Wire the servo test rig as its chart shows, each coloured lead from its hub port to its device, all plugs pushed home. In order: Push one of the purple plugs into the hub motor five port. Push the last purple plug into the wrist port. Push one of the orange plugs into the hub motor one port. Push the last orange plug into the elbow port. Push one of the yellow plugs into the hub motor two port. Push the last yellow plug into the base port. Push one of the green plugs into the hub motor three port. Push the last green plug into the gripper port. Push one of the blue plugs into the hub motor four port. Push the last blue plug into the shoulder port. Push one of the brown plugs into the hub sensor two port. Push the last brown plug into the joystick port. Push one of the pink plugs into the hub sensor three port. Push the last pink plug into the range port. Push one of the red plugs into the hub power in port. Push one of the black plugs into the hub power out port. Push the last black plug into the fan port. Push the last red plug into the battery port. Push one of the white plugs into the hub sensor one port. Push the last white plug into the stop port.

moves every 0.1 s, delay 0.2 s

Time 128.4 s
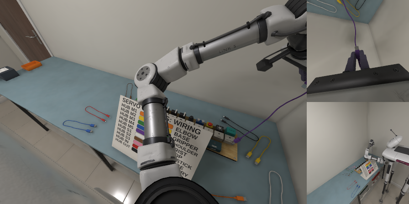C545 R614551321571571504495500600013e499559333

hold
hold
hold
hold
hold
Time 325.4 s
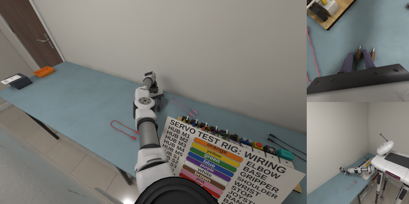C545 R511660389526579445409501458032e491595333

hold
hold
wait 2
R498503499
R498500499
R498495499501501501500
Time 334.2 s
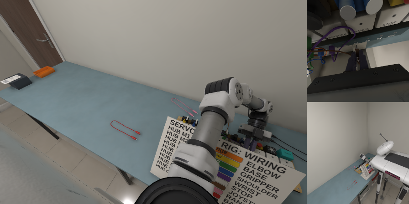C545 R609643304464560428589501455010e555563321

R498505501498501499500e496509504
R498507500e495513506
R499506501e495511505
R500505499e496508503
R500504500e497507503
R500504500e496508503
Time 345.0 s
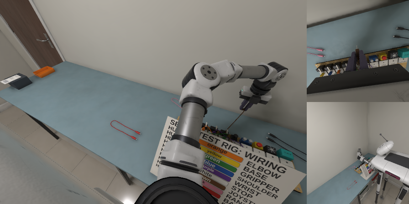C545 R622622356500600497590498457010e537556328

R494482481490497505500
R497490491
R499495496
hold
hold
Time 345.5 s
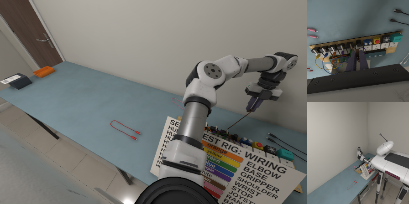C545 R619613346492597479593499462010e539554326

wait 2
R499503497498500501500
R497512491494501503500e505504499
R494525482489502506500e510506498
R490535475485502508500e515509498
R487542469481502509500e517512497
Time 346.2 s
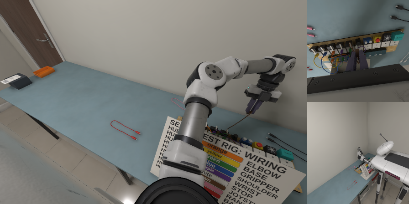C545 R618616343490596474592500462010e540555326

R485543468479501509500e517514496
R486539469480500508500e518515496
R488532474482499507500e516514495
R490525480485498505500e514511495
R493517486489498504500e511509496
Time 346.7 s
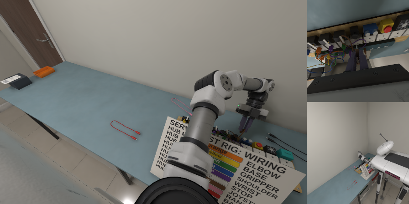C545 R612636328475580445591501460010e547560325

R496510492494499502500e506506498
Re503501499
R500501499
hold
hold
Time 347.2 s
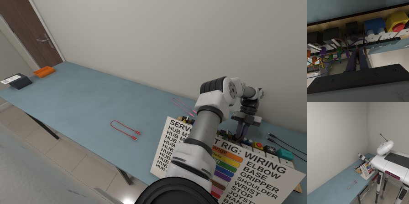C545 R609642323473571435592499461010e552564323

hold
R499503500499500501500
R498506499498500501500e500512503
R498509499497500501500e498515503
R499509500e497513503
R502506503e501512501
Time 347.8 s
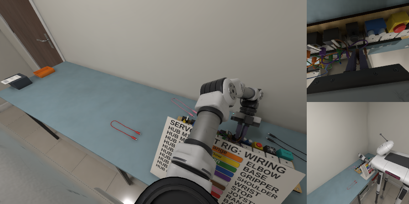C545 R609643323472570434592500461010e552566323

R503503506e503512500
R505501509e505515499
R505500510
R503497505
R499494498
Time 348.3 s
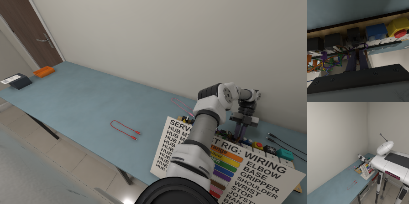C545 R610645325472569433592499461010e553572324

R496494493
R495496490
R496500491
R498504495
R499505499
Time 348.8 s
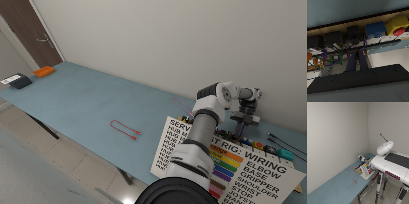C545 R610644324472569433592499461010e551571324

R500504501
R500503501
R500503500
R500504500
R500504500
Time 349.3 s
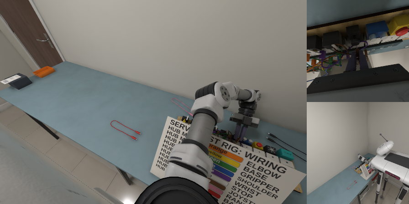C545 R609645323472569433592499461010e550571325

hold
hold
hold
R501505500
R501508500
R501511500
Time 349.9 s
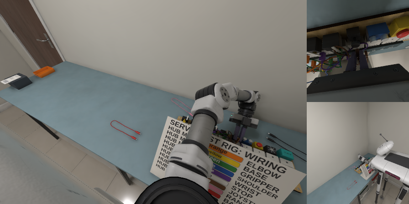C545 R609646323472569433592499461010e551572325

R500510500501500499500
R500511500e496508503
R500513500e495509503
R500514500e497509502
R501513500e499506500
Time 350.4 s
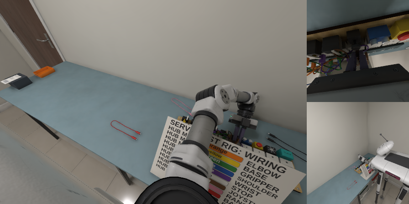C545 R609649324472569433592499461010e551575325

R501514500e499505500
R501512500e498501500
R500506500e497498502
R500502500
R501500500501500500500
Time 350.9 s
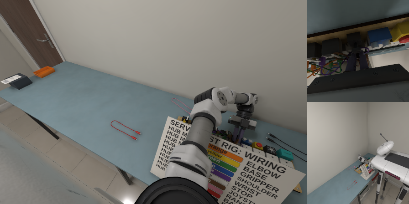C545 R609651324472568432592499461011e552578325

R501499500500500500500
R501502500
R501505500
R501503500
R501501500500500500510
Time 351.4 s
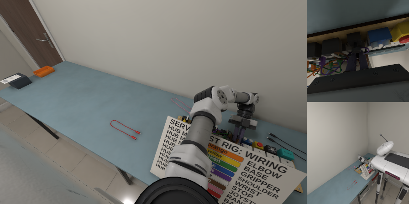C545 R609649323472568433592499461010e551576325

R501501500501500499509
hold
hold
R500500500500500500500
hold
